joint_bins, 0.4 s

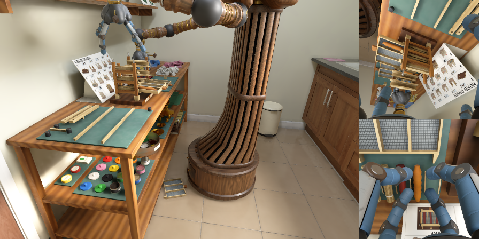R joints 39 75 -93 104 75 -91 32, 654 -124 906, 0 0 -100, 84 55 0, 38, tips 0 -29 179, 29 0 179, 0 29 179, -29 0 179. L joints 66 90 -71 96 103 -98 -91, 674 405 1182, 5 -25 -97, 56 81 -18, 180, tips 0 100 179, 146 0 157, 0 -99 179, -145 0 158. Torso joints 334. Base. Camera 426 1475 1302, -3 -90 -44, -100 4 0

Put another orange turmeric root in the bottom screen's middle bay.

124 122 124 106 122 137 113 50 128 128 128 128 128 128 128 128 128 128 128 128 128 128 128 129 128 128 128 235 128 128 128 128 128 128 128 128 128 128 128 128 129 128 128 128
